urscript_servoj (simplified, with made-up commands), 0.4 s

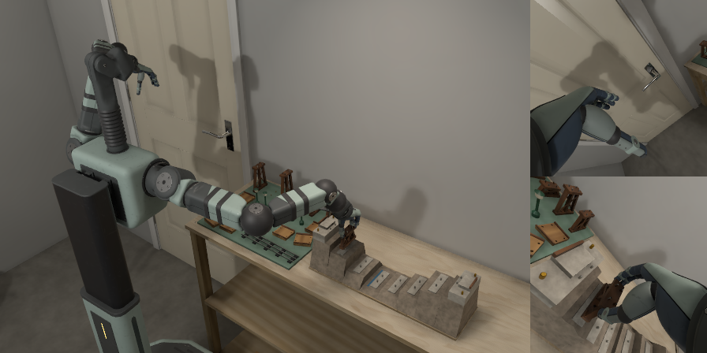R joints 143 96 43 76 58 -4 -104, 426 -607 1014, 1 0 -100, 100 -7 1, 51, tips 12 8 105, 19 72 106, 5 72 105, -8 36 47. L joints 161 -13 -54 100 -57 -28 6, 482 326 1309, 0 0 -100, -100 0 0, 81, tips 13 10 103, 18 -89 104, 3 -89 105, -11 -90 102. Torso joints 824. Base. Camera -828 -1264 2092, 67 53 -52, 59 -81 -6
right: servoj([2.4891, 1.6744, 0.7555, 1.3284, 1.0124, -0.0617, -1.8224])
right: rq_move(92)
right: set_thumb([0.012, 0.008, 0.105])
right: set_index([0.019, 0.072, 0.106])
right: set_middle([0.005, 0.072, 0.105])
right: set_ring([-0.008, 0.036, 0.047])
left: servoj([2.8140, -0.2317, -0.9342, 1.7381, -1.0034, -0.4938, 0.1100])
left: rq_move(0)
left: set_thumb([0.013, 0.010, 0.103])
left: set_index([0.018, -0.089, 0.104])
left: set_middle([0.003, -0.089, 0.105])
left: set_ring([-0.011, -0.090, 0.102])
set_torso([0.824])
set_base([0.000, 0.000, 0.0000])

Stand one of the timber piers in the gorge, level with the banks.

right: servoj([2.4907, 1.6801, 0.7595, 1.3396, 1.0164, -0.0534, -1.8185])
right: rq_move(139)
right: set_thumb([0.013, 0.021, 0.104])
right: set_index([0.019, 0.065, 0.106])
right: set_middle([0.005, 0.066, 0.104])
right: set_ring([-0.008, 0.035, 0.047])
